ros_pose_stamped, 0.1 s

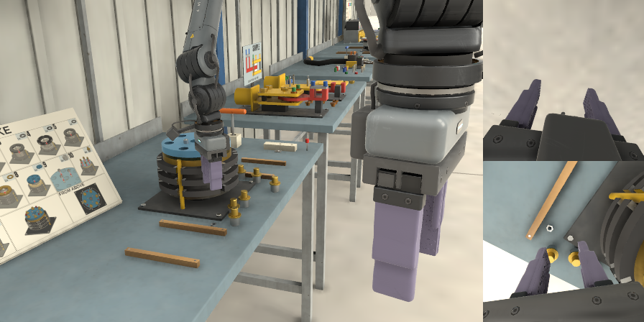R 144 -509 113, 0 0 -100, -47 -88 0, 42. L 600 129 332, 0 0 -100, -100 -9 0, 64. Base. Camera 927 234 523, -73 -60 -32, -63 78 -3
right_pose: {position: {x: 0.1440, y: -0.5089, z: 0.1126}, orientation: {x: 0.971, y: -0.240, z: -0.001, w: 0.002}}
right_gripper: {position: 0.0420}
left_pose: {position: {x: 0.5997, y: 0.1292, z: 0.3321}, orientation: {x: -0.738, y: 0.675, z: -0.001, w: 0.001}}
left_gripper: {position: 0.0640}
base: {forward: 0.0000, left: 0.0000, turn_left: 0.000}

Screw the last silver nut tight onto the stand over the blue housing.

right_pose: {position: {x: 0.1473, y: -0.5066, z: 0.1056}, orientation: {x: 0.987, y: -0.161, z: -0.001, w: 0.002}}
left_pose: {position: {x: 0.5996, y: 0.1293, z: 0.3318}, orientation: {x: -0.738, y: 0.675, z: -0.001, w: 0.000}}
